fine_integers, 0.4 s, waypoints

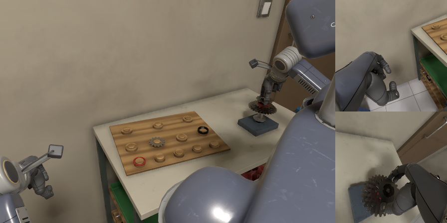R 389 -546 944, 1 0 -100, 55 -84 1, 61, tips 15 9 124, 24 85 125, 7 86 125, -10 42 56, -22 41 51. L 502 302 913, 6 -33 -94, -98 15 -11, 11, tips 17 -28 107, 18 -65 108, 6 -44 74, -10 -40 66, -21 -39 60. Base. Camera -21 383 1405, 63 -58 -51, -66 -75 4
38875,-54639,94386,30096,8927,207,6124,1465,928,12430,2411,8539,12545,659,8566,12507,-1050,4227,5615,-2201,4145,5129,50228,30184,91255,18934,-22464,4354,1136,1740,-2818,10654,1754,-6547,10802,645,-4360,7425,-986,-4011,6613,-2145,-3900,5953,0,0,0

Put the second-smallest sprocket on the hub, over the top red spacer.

38839,-54606,93638,30094,8974,198,4678,1539,2198,12346,2347,7788,12533,647,7867,12420,-1071,4251,5586,-2133,4063,5185,50219,30182,91262,18927,-22453,4363,1143,1746,-2798,10656,1751,-6576,10776,644,-4374,7431,-993,-4023,6601,-2104,-3896,5955,-9,-4,-2
